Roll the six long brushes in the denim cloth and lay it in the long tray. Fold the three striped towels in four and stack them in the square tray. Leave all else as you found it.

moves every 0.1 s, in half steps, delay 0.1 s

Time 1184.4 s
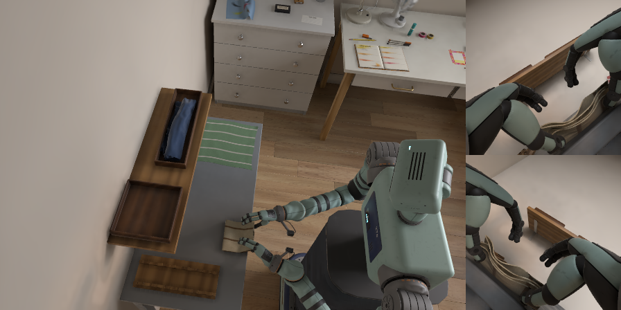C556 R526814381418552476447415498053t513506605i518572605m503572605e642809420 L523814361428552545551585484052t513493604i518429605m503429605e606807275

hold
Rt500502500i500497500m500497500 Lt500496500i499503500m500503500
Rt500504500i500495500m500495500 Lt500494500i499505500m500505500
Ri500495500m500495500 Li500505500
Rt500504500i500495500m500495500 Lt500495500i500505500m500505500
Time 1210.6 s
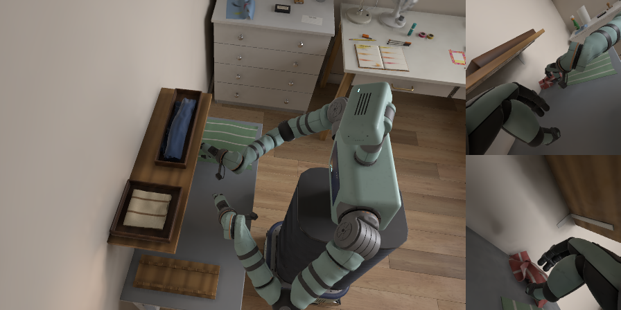C556 R474808461450577540438436546032t513517605i518562605m503562605e571792481 L501787388501595531552526419030t513482604i518439605m504439605e552781303

R460518514506526510500
R464520524505526507500
R468520528504526505500
R475518525503520504500
R482512520503514504500
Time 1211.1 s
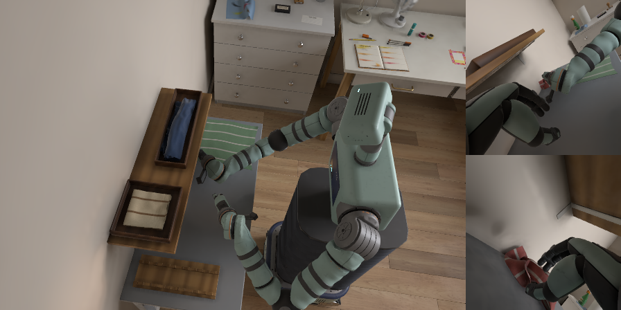C556 R463814466457571555456430556032t513517605i518562605m503562605e560788465 L501787388501595531552526419030t513482604i518439605m504439605e552781303

R492504514502508501500
hold
hold
hold
hold
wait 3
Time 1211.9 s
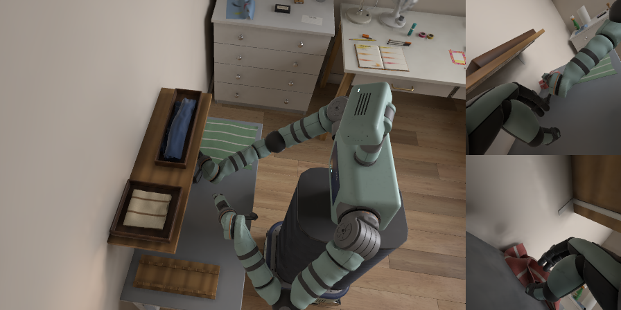C556 R462815469459571558459429558032t513517605i518562605m503562605e556785461 L501787388501595531552526419030t513482604i518439605m504439605e552781303

R503496502
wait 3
R498498508
R494498515
R490498517
R490498517
R492498518
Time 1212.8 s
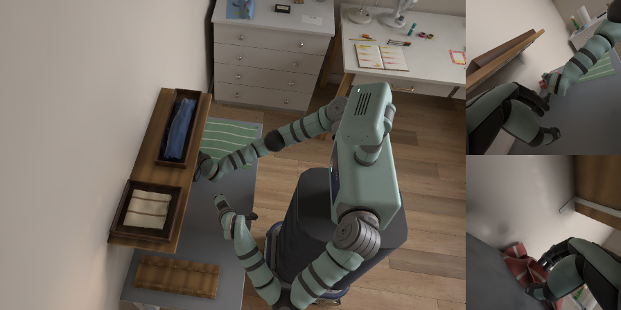C556 R460815471459571558459429558032t513517605i518562605m503562605e555783461 L501787388501595531552526419030t513482604i518439605m504439605e552781303

R490498517
R490498517
R494498515
R497496510
hold
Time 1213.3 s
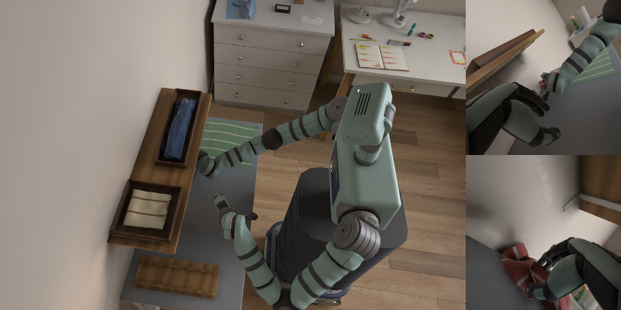C556 R457816476459571558459429558032t513517605i518562605m503562605e553781461 L501787388501595531552526419030t513482604i518439605m504439605e552781303

hold
hold
R504498500t500506500i500496500m500495500
R505498498
Rt500506500i500496500m500495500
Rt500505500i500496500m500495500
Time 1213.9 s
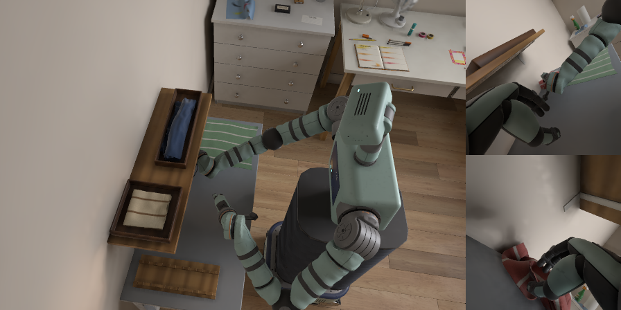C556 R457816476459571558459429558024t513521605i518559605m503558605e553781461 L501787388501595531552526419030t513482604i518439605m504439605e552781303

Rt500504500i500496500m500495500
Rt500504500i500496500m500495500
Rt500505500i500496500m500494500
Rt500505500i500496500m500495500
Rt500505500i500496500m500494500
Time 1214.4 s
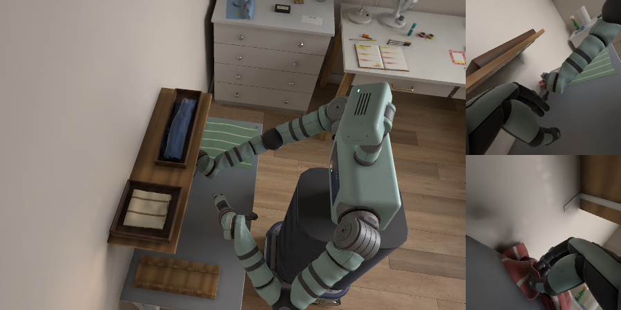C556 R457816476459571558459429558012t513527605i518553605m503550606e553781461 L501787388501595531552526419030t513482604i518439605m504439605e552781303

Rt500505500i500495500m500494500
Rt500505500i500495500m500494500
Rt500505500i500495500m500494500
Rt499505500i500495500m500494500
Rt499506500i500495500
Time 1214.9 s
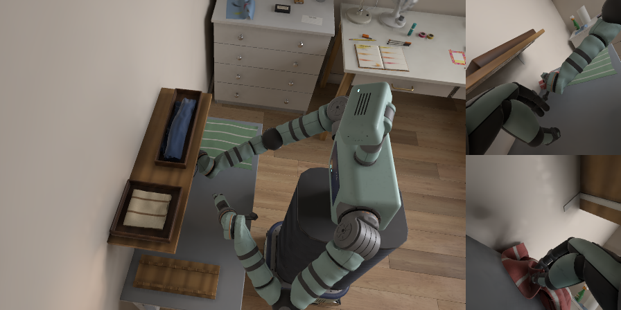C556 R457816476459571558459429558000t513533605i518547606m503543606e553781461 L501787388501595531552526419030t513482604i518439605m504439605e552781303

Rt499507499i500494499m501496499
Rt500506499i500493498
Ri500494498m501496498
Rt500514496i499493497m500494497
Rt501521493i498489496m501492496
R503494499t501524491i498487494m501491495
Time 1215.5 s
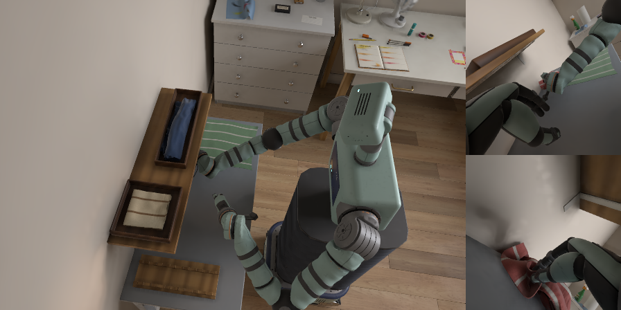C556 R457816476459571558459429558000t514535606i518546606m503540607e553781461 L501787388501595531552526419030t513482604i518439605m504439605e552781303

R502492492500496500500i499486494 L506496494500502500500
R501488482500490500500 L508496486
R498484471500482500500 L511494476498502499500
R495480459500476500500e505504523 L514494467
R493476450499472502500 L515492460498502499500
